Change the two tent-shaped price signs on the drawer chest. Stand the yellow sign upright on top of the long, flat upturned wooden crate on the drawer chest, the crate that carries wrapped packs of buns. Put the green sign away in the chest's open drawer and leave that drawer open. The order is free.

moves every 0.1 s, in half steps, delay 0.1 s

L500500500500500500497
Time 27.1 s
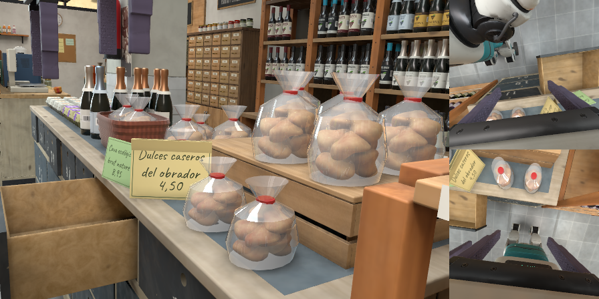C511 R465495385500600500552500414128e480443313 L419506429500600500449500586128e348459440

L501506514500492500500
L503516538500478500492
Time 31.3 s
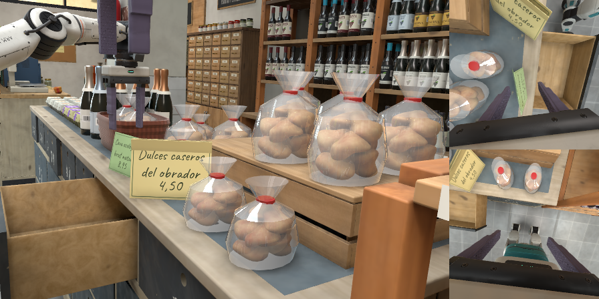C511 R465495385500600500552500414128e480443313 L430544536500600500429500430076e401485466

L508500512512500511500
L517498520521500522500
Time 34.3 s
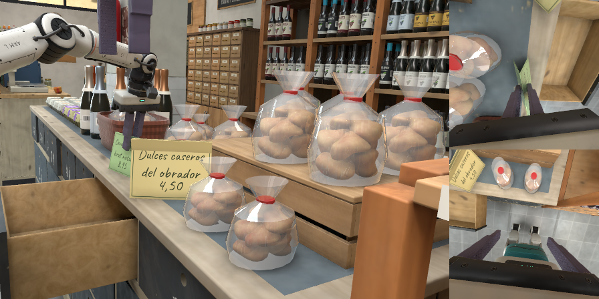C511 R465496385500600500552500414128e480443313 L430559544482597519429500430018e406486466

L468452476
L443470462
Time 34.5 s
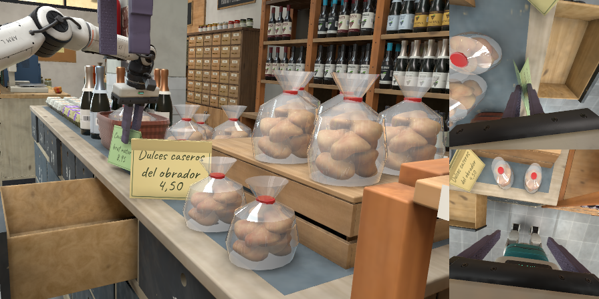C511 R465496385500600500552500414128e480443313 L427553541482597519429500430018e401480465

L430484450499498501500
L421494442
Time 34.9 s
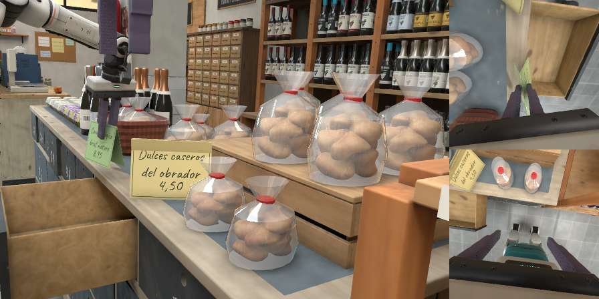C511 R465496385500600500552500414128e480443313 L411552530482596520429501430018e378468459

L418530439497498500500e416480467
L422546443e431490472
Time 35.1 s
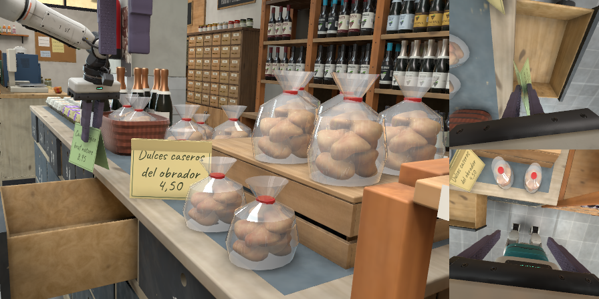C511 R465495385500600500552500414128e480443313 L402555523482597519429501429018e368465455

L432564452
L446580462499496501500
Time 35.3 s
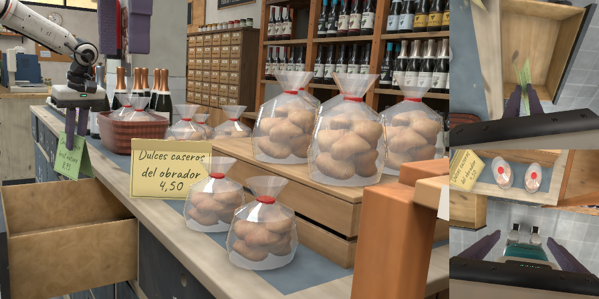C511 R465495385500600500552500414128e480443313 L394561518482597519429501429018e362465453

L463592472
L478598483
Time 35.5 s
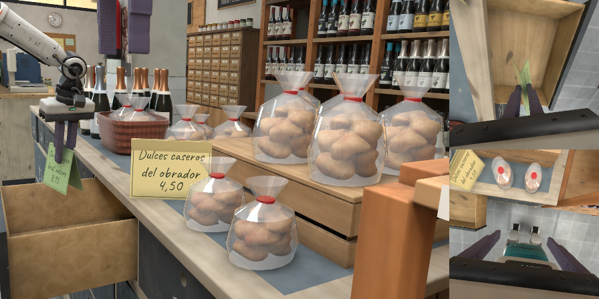C511 R465495385500600500552500414128e480443313 L390572514482597518430500428018e360467454

L487604491
L494604497
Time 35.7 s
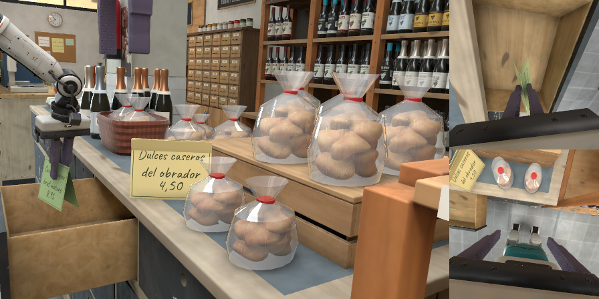C511 R465495385500600500552500414128e480443313 L388583513481597518431500428018e361472457

L500602500
L501602501e517562535
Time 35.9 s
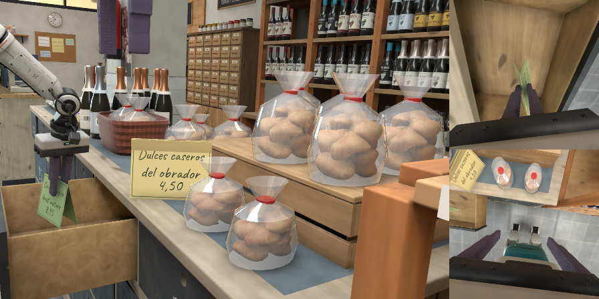C511 R465495385500600500552500414128e480443313 L388595513481597517431499428018e362479461

L501588501
L500564500
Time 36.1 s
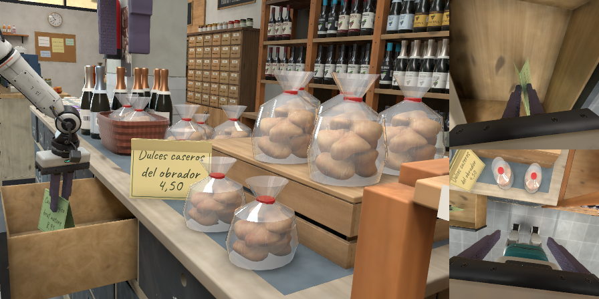C511 R465496385500600500552500414128e480443313 L388605513481597518431499428018e364485465

L500536500
hold
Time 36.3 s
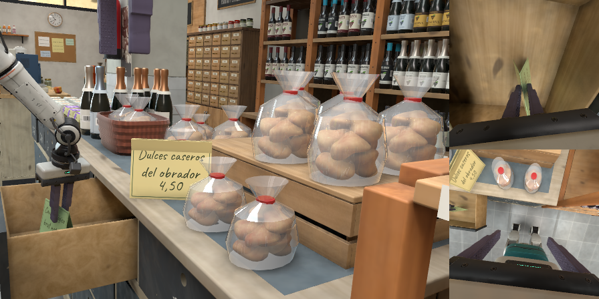C511 R465495385500600500552500414128e480443313 L388609513481597518431500428018e364489466

L501500501
hold
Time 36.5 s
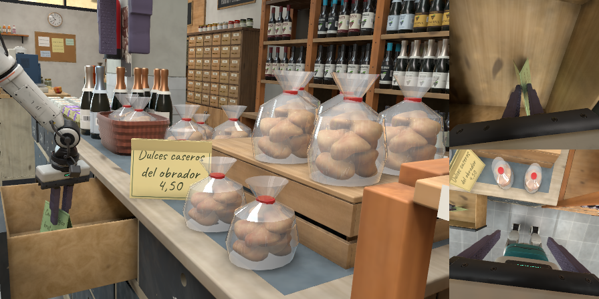C511 R465495385500600500552500414128e480443313 L388609513482597518431500428018e364489466

hold
L500504500
L501510499
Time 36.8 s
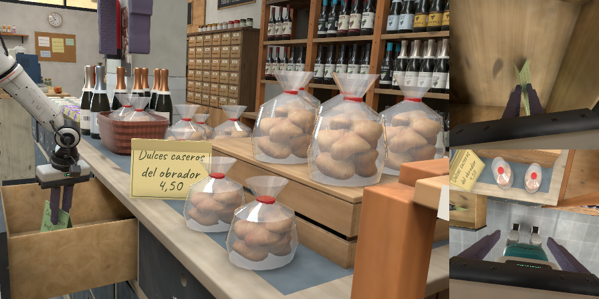C511 R465495385500600500552500414128e480443313 L388610513482597518431500428018e364489466

L501514499
L501516501500500500522
